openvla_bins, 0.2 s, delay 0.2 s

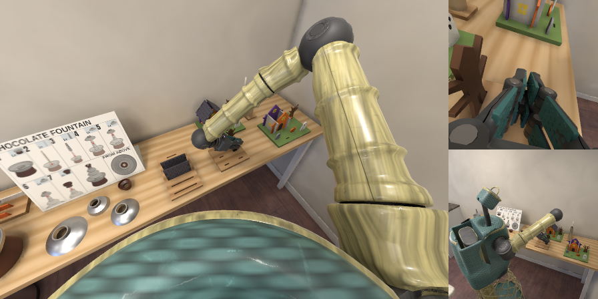R 69 -31 830, 70 6 71, 49 68 -54, 5. Base. Head -1 51. Camera 695, 0 -62 -78

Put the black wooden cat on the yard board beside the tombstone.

151 111 118 128 128 128 0 128 128 128 128 128
